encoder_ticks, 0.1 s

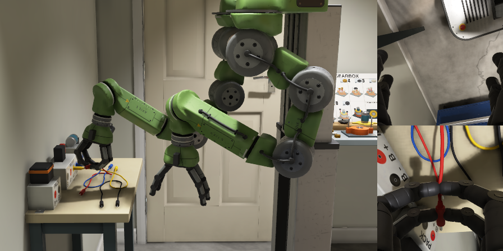R joints -11 5 26 93 122 143 -25, 539 -115 79, 23 3 -97, -91 36 -21, 0, tips 18 -7 130, 18 6 131, -18 11 129, -18 -10 129. L joints -21 -60 60 117 125 147 122, 257 113 76, 4 -9 -100, -93 35 -7, 126, tips 18 74 147, 18 -74 147, -18 -74 147, -18 74 147. Torso joints 669. Base. Camera 282 1348 550, -4 -97 -22, -100 4 1
1926,2108,2342,3105,3441,3679,1763,0,18,-7,130,18,6,131,-18,11,129,-18,-10,129,1815,1361,2726,3381,3466,3726,3434,126,18,74,147,18,-74,147,-18,-74,147,-18,74,147,669,0,0,2048

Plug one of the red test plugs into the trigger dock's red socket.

1939,2093,2332,3172,3473,3641,1846,0,18,16,111,18,-27,99,-18,-20,103,-18,21,102,1814,1361,2726,3380,3466,3726,3434,126,18,74,147,18,-74,147,-18,-74,147,-18,74,147,669,0,0,2048
